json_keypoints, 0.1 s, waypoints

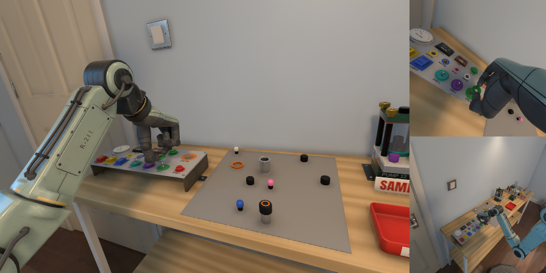R 485 170 79, 0 0 -100, 91 42 0, 10, tips 23 35 129, 24 74 131, 8 53 78, -13 51 69. Camera 244 -344 333, 57 74 -35, 76 -64 -12
{"arm": {"points": [484.2, 170.2, 198.8, 471.2, 163.6, 78.8, 498.1, 176.0, 78.8], "thumb": [23.0, 35.2, 129.0], "index": [23.8, 74.4, 131.0], "middle": [8.2, 53.4, 78.0], "ring": [-13.4, 50.6, 68.8]}}

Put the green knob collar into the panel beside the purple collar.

{"arm": {"points": [485.4, 170.0, 192.2, 473.5, 164.9, 72.2, 497.0, 175.3, 72.2], "thumb": [23.1, 37.1, 127.4], "index": [23.8, 71.4, 129.0], "middle": [8.2, 52.9, 80.6], "ring": [-13.4, 50.1, 71.4]}}
